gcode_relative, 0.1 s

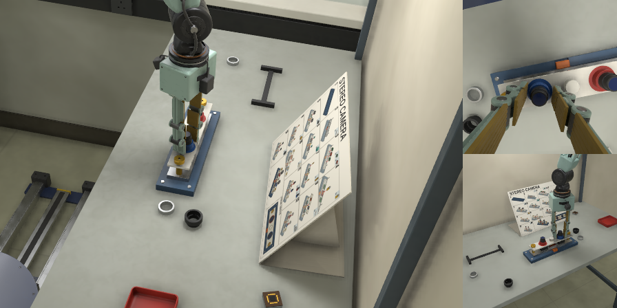R 641 254 894, 0 0 -100, 34 94 0, 47. Base. Camera 889 -829 1851, -9 74 -67, 98 19 8

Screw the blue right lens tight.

G91 G1 X0.0 Y0.0 Z0.0 A0.0 B0.0 C8.8 S47.1
